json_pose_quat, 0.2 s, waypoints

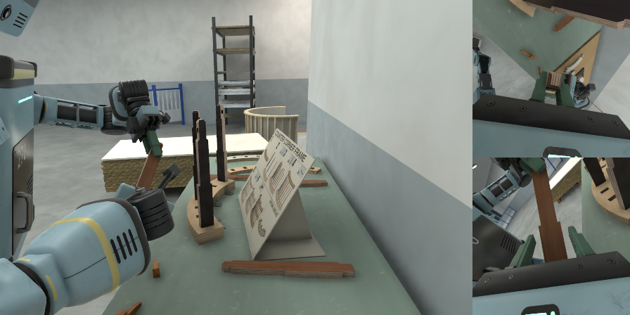R 320 -163 197, 4 97 -23, 84 -16 -52, 62. L 382 -58 263, 9 -65 -75, 29 -70 65, 18. Base. Camera 251 -849 471, 40 87 -27, 90 -42 -2
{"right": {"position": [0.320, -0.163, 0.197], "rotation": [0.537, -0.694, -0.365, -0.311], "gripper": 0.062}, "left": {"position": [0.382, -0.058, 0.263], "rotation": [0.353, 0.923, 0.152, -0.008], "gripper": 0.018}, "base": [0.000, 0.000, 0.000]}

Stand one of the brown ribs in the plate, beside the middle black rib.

{"right": {"position": [0.320, -0.166, 0.197], "rotation": [0.537, -0.694, -0.364, -0.312]}, "left": {"position": [0.383, -0.056, 0.266], "rotation": [0.352, 0.924, 0.151, -0.004], "gripper": 0.000}}
